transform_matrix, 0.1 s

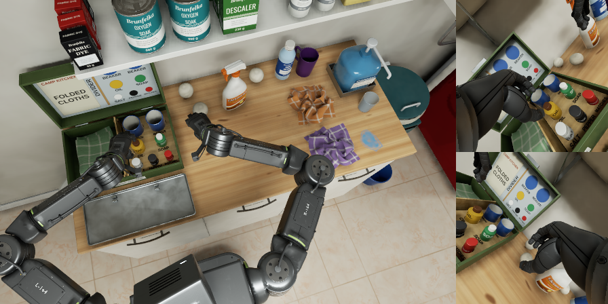R 579 -121 1113, 24 8 -97, 92 29 26, 37, tips 13 15 105, 17 64 105, 3 65 105, -10 65 102, -23 66 92. L 580 95 1111, 24 -8 -97, -92 31 -26, 38, tips 13 -14 104, 18 -65 105, 3 -65 105, -11 -64 102, -23 -66 91. Base. Camera 109 -85 2077, 35 -12 -93, -30 -95 1
right matrix: -0.302 0.921 0.245 0.579 0.953 0.292 0.077 -0.121 -0.001 0.257 -0.967 1.113; gripper: 0.037; thumb: 0.013 0.015 0.105; index: 0.017 0.064 0.105; middle: 0.003 0.065 0.105; ring: -0.010 0.065 0.102; little: -0.023 0.066 0.092
left matrix: -0.316 -0.917 0.244 0.580 -0.949 0.305 -0.082 0.095 0.001 -0.257 -0.966 1.111; gripper: 0.038; thumb: 0.013 -0.014 0.104; index: 0.018 -0.065 0.105; middle: 0.003 -0.065 0.105; ring: -0.011 -0.064 0.102; little: -0.023 -0.066 0.091
base: 0.000 0.000 0.000

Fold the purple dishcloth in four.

right matrix: -0.302 0.921 0.245 0.579 0.953 0.291 0.079 -0.121 0.001 0.258 -0.966 1.113; gripper: 0.038; thumb: 0.013 0.014 0.105; index: 0.017 0.065 0.105; little: -0.023 0.067 0.092
left matrix: -0.316 -0.917 0.244 0.580 -0.949 0.306 -0.080 0.094 -0.001 -0.257 -0.966 1.111; ring: -0.010 -0.065 0.102
base: -0.012 -0.046 0.000
